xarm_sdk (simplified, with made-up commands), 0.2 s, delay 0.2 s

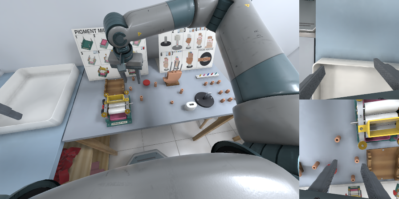R 526 5 121, 20 -5 -98, 28 96 0, 62. L 373 525 147, 0 -1 -100, -20 98 -1, 128. Camera 125 -11 500, 56 -11 -82, -19 -98 0
right.set_servo_cartesian([526.3, 5.3, 120.7, 179.8, 12.0, 163.9])
right.set_gripper_position(411)
left.set_servo_cartesian([372.7, 525.3, 146.6, -179.5, 0.0, -168.2])
left.set_gripper_position(847)

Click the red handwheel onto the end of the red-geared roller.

right.set_servo_cartesian([586.4, -72.8, 66.5, 179.6, 33.4, 149.9])
left.set_servo_cartesian([372.9, 525.5, 146.5, -179.6, 0.0, -168.2])
